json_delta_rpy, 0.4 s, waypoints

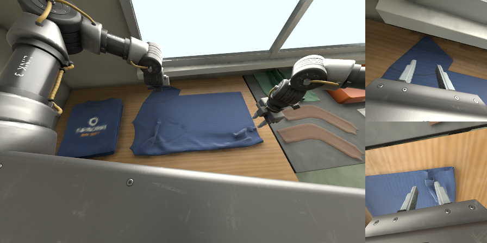R 459 -340 79, 0 -1 -100, -95 -30 0, 43. L 617 186 107, 55 13 -82, 23 -97 0, 50. Base. Head 6 60. Camera 116 7 612, 49 5 -87, 10 -99 0

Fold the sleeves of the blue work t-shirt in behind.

{"right": {"position": {"x": 70.5, "y": 16.2, "z": -5.1}, "rotation": {"roll": -2.6, "pitch": -0.9, "yaw": 26.5}}, "left": {"position": {"x": 20.0, "y": 3.6, "z": -14.9}, "rotation": {"roll": 0.4, "pitch": -1.1, "yaw": 0.0}}, "head": {"pan": -0.2, "tilt": 0.0}}
